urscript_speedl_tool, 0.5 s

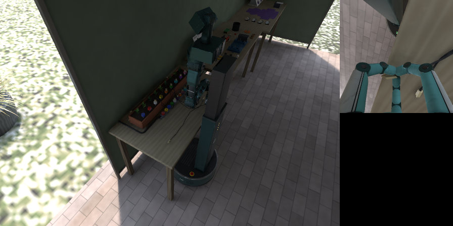R 370 1307 1320, 10 99 -2, -73 9 67, 6, tips 0 -9 134, 5 3 134, -17 10 136. Base. Camera 2154, -1 73 68, 100 1 0

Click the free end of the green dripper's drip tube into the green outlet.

speedl(in_tool([-0.008, 0.003, -0.021, 0.00, -0.01, -0.06]), a=5)
rq_move(234)
set_thumb([0.000, 0.003, -0.001])
set_index([-0.002, 0.000, -0.001])
set_middle([0.002, 0.000, -0.001])
set_base([0.000, 0.000, 0.000])
